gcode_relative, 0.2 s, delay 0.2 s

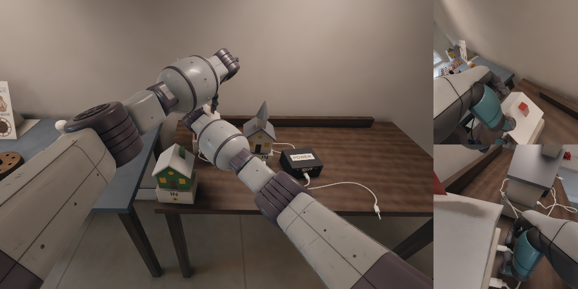R 879 -52 36, 33 18 -93, -17 -95 -24, 9, tips 21 37 133, 27 78 136, 9 55 81. L 952 -17 246, 18 -10 -98, -51 -86 -1, 61, tips 21 -17 154, 30 -99 155, 6 -98 154. Base. Camera 134 -6 702, 76 -6 -64, -8 -100 0

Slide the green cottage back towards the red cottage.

T1 G91 G1 X-11.7 Y-0.1 Z18.2 A0.0 B0.0 C0.0 S14.2
T1 M100 (thumb) 0.3 1.1 -0.4
T1 M100 (middle) 0.0 0.0 2.6
T2 G91 G1 X1.1 Y-0.2 Z13.7 A0.0 B0.0 C0.0 S61.9
